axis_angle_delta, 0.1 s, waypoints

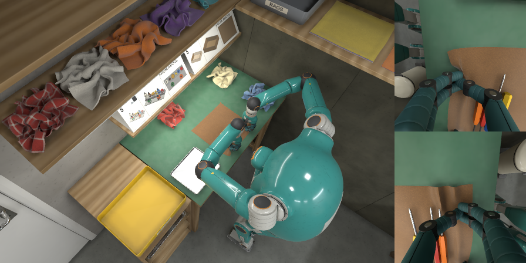R 353 -264 16, -2 0 -100, -100 -1 2, 0, tips 0 -3 144, 12 4 146, -12 4 146. L 351 -103 16, 0 0 -100, 100 0 0, 0, tips 0 0 141, 12 -3 144, -12 -3 144. Base. Camera 65 607 1422, 31 -41 -86, -78 -62 1

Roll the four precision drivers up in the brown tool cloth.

right position: -0.1 0.1 -0.3; rotation: 0.50 -0.83 -0.24 0.6; thumb: 0.0 0.2 0.1; index: 0.0 -0.4 0.0; middle: 0.0 -0.4 0.0
left position: -0.1 0.0 -0.1; rotation: -0.20 -0.01 0.98 0.5; thumb: 0.0 -1.0 -0.6; index: 0.0 1.1 -0.5; middle: 0.0 1.0 -0.5
base: 0.0 0.0 0.0
